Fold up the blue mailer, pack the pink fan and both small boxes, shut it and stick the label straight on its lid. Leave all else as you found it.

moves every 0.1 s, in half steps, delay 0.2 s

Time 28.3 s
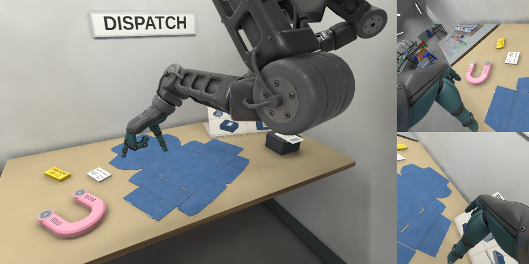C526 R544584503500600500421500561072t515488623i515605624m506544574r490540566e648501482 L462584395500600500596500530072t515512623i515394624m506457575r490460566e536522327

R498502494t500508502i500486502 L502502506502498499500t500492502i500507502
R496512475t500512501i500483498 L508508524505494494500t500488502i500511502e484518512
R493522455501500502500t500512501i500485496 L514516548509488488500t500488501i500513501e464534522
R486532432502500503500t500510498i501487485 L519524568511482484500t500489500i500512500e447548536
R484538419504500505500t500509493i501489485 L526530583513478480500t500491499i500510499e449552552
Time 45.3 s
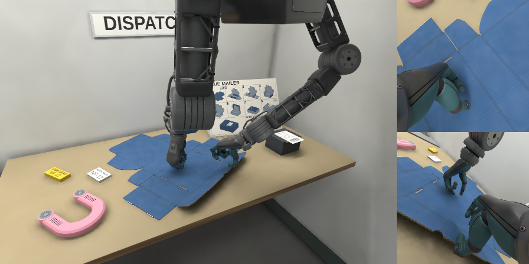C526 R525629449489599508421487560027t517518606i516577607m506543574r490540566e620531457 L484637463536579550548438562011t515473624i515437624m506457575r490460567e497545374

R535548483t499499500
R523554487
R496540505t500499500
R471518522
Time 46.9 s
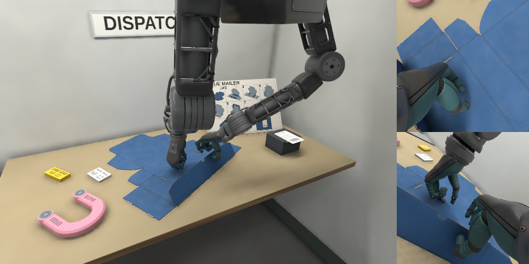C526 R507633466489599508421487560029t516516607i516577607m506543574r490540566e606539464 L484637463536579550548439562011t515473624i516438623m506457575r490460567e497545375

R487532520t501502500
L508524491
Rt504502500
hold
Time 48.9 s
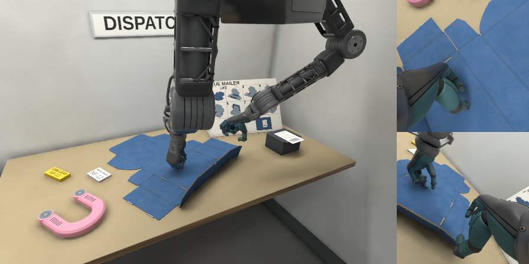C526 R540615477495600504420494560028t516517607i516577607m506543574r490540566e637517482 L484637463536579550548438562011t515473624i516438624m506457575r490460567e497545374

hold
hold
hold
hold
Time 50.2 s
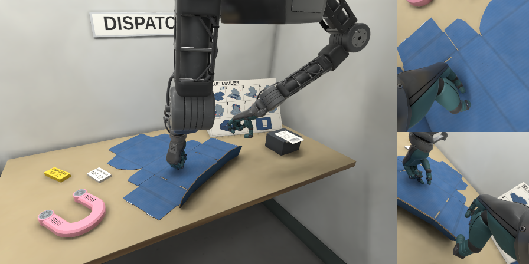C526 R544614479496600503420494560029t516516608i516578609m506543574r490540566e639515483 L484637463536579550548439563011t515473624i516438624m506457575r490460567e497545374

Rt498478508
Li495462500
Rt499494499i500504499
Rt500497499
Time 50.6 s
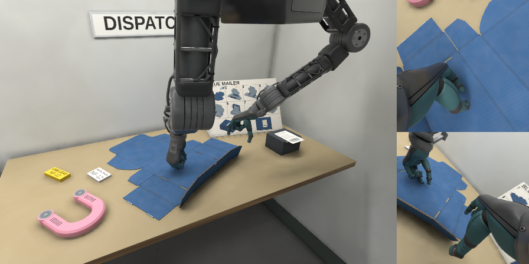C526 R544614479496600503420494560067t516490624i515602624m506543574r490540566e639515483 L484637463536579550548439563011t515473624i516438624m506457575r490460567e497545374

hold
Rt500499500
hold
hold
hold
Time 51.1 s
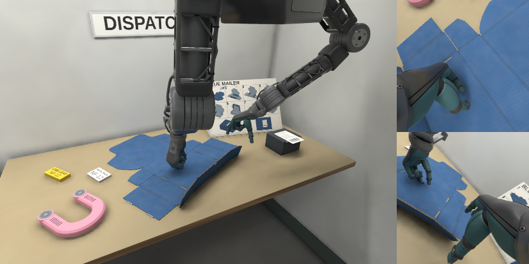C526 R544614479495600503420494560072t515487623i515605623m506543574r490540566e639515483 L484637463536579550548439563011t515473624i516438623m506457575r490460567e497545375

hold
hold
hold
Li496462501
hold
hold
hold
hold
hold
hold
hold
hold
hold
Li495462501
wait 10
Li496462501
hold
R503502500t500505501i500495501
R501520504t500508502i500491503
R497542510500498500500t500515504i500480504m500500498r500500498
R493554510t500505501i500494501m500500501r499500500
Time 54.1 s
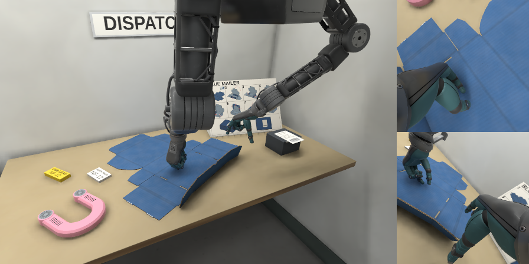C526 R544615479496600503420494560068t515490624i515602624m506543574r490540566e638516483 L484637463536579550548439563010t515473624i516438624m506457575r490460567e497545374

R494556512499498498500t500500499m500500501r500500501e473528501
R484546522m500500501r500500501e470528510
R470532533500498500500i500502499e468528514
R459520539t500501499e466526518
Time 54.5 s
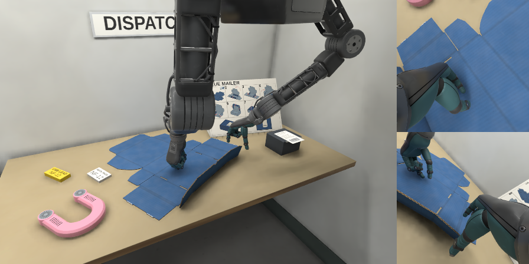C526 R542626482496600503419495559055t515498626i515593626m506543575r490540566e632522482 L484637463536579550548439563010t515473624i516439624m506457575r490460567e497545374

R454508542t500511501i501490501m500500499r500500499e465522524
R446502538499500498500t500524501i501477500m500500497r500500497e462524526
R443504531498500497500t499500500i500502500m499500500r500499500e458526524 Li495462500
R437504516498500497500m500500501r500500501e452528519
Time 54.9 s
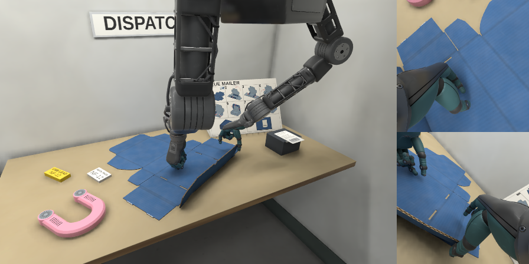C526 R532630491496600503419495558049t515502625i516588626m506543574r490540566e625527487 L484637463536579550548439563010t515473624i516439624m506457575r490460567e497545374

R434502505496500495500t499487498e448530512
R434502490495500494500t501493499e447530503
R437502477495500494500t501496499e447530493
R445504464497500492500e449526486
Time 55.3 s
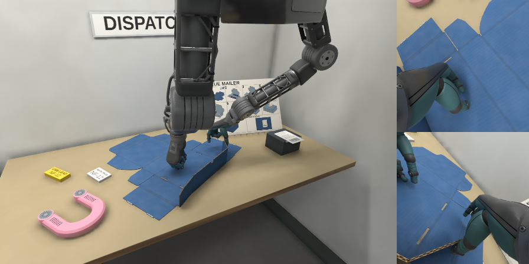C526 R518631494499600501419499558055t514498624i515594626m506543574r490540566e614534490 L484637463536579550548439563010t515473624i516439623m506457575r490460567e497545374

R454506452496500491500t501500500
R465506444493500490500t502501501
R476506438492500489500t502502501
R490506434492500489500t502503501
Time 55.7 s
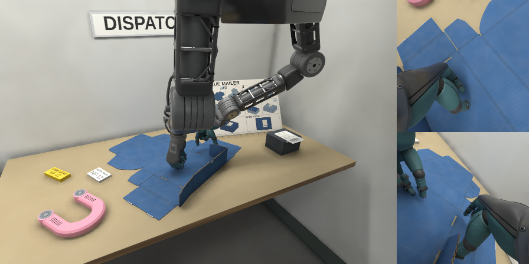C526 R505632484506600496419507558058t514495624i515594626m506543574r490540566e603539486 L484637463536579550548439563011t515473624i516438623m506457575r490460567e497545375

R503506432492500489500t501503500
R513506445493500490500 Li496462501
R514506462494502492500t501502500
R513504480
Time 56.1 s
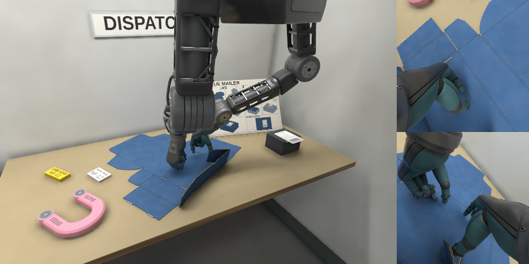C526 R505633470513599490420516557054t515499624i515594626m506543574r490540566e599541480 L484637463536579550548439563010t515473624i516438623m506457575r490460567e497545375

Rt501500500
hold
hold
Rt500498500
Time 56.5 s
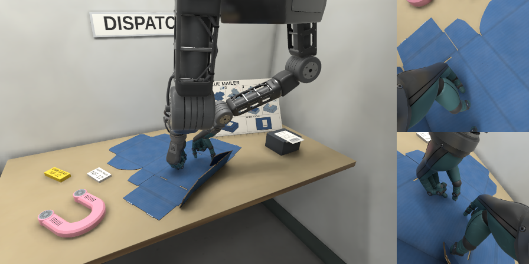C526 R506633468515598489421519558053t516501624i515594626m506543574r490540566e599541478 L484637463536579550548439563011t515473624i516438623m506457575r490460567e497545375

R499496506
R491484522502500503500
R483466541506500508500e506496528
R478446554510500513500t500499500
R482434559511504514500t500509500i500492500
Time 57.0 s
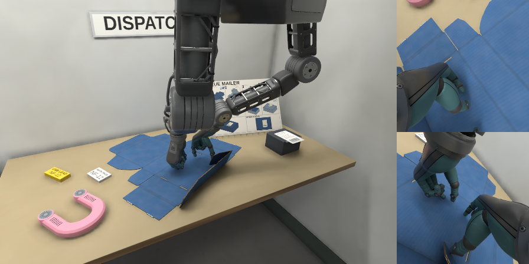C526 R503629472512599491420515558054t515499624i515594626m506543574r490540566e600541481 L484637463536579550548439563011t515473624i516438623m506457575r490460567e497545375

R495434549506512511500t500507501i500495501
R505444539498522507500t501520500i501482500m500500497r500500498
R507464532491530502500t501533496i502469496r500500497 Li495462501
R509482528488532494500t499500499i499502499m500500501r500500501
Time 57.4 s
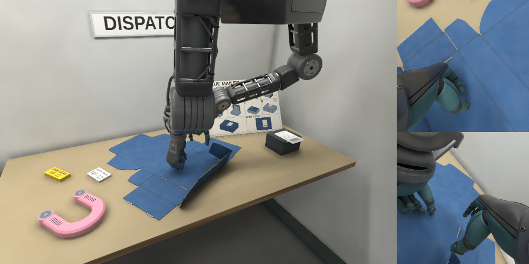C526 R500617483504600495423506564045t515506625i515588626m506544574r490540566e605539485 L484637463536579550548439563011t515473624i516438623m506457575r490460567e497545374

R508490527487532492500t499495500i499505500r500500502
R509492526485534494500t499483501i499516501e491504494
R511494524484534492500e489504496
R509494526484532492500
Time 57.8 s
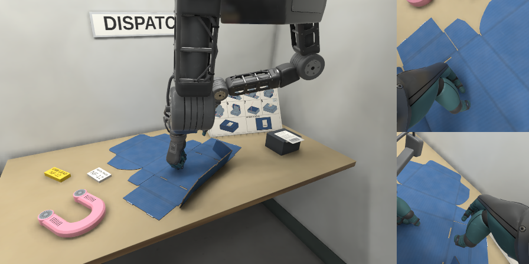C526 R502612489504599485441515579031t515515624i515580626m506543574r490540566e604539483 L484637463536579550548439562011t515473624i516438624m506457575r490460567e497545374

R508494524484532492500
R511494524484532492500
R511494524484532492500
R511496524486532491500
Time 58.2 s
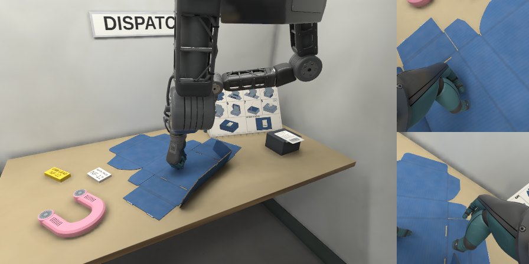C526 R503611494504596471463528589039t515509625i515584626m506544574r490540566e601541481 L484637463536579550548439562011t515473624i516438624m506457575r490460567e497545375

R509496526485532494500 Li496462501
R509498526485532494500
R509502526484532495500
R505504526484532495500
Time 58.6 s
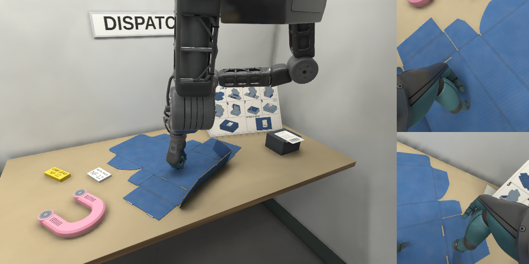C526 R505609499500591459487540591039t515509625i515585626m506544574r490540566e597542478 L484637463536579550548439563011t515473624i516438624m506457575r490460567e497545374

R503506528482532496500
R500510530482532499500e479504506
R500514530483532501500e486500521
R497518532484530502500e487500525
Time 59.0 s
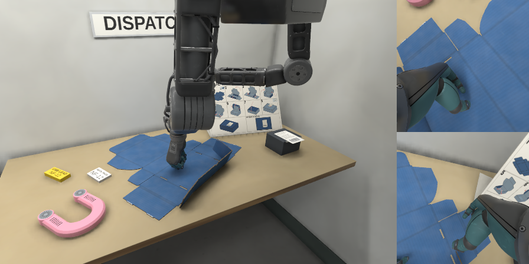C526 R505610505491585448510553585039t515509625i515585626m506544574r490540566e592543478 L484637463536579550548439563010t515473624i516439624m506457575r490460567e497545374

R491524532484530505500e483502521
R490526530482532506500e484500522
R491528532482532506500e483498523
R491536534483530508500e477500515
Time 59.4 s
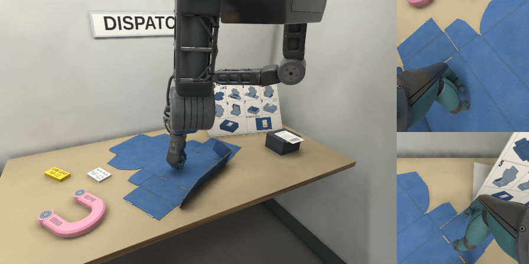C526 R502614511476577441527563572039t515509625i515585626m506544574r490540566e589543483 L484637463536579550548439563010t515473624i516439624m506457575r490460567e497545374

R492554529485528507500e470502510
R496564521488522504500e472500519
R498558511494512502500e481498525 Li495462500
R504542505e488498517
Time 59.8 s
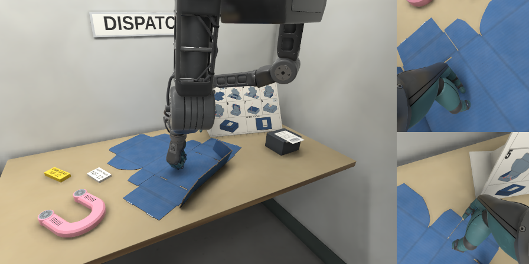C526 R499625518458567439538574555039t515509625i515585626m506544574r490540566e583543487 L484637463536579550548439563010t515473624i516439624m506457575r490460567e497545374

R504522499
Li495462501
hold
hold
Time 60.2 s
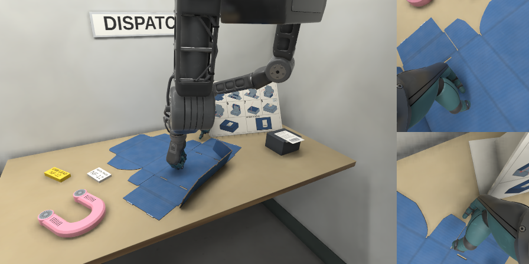C526 R499631519457567439539575554039t515509625i515585626m506544574r490540566e581543489 L484637463536579550548439563011t515473624i516438623m506457575r490460567e497545375

R503502498
R503508498
R504512499 Li496462501
R503512500
R503512500
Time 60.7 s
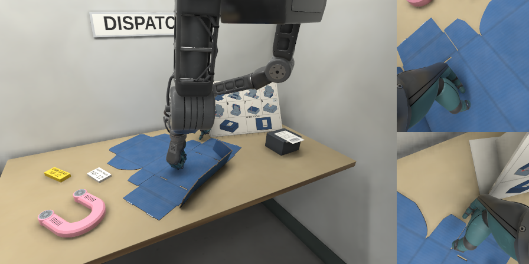C526 R499632519457567440539574554039t515509625i515585626m506544574r490540566e581543489 L484637463536579550548439563011t515473624i516438624m506457575r490460567e497545375

R503512498
R503500498
R502496496
Ri500503499
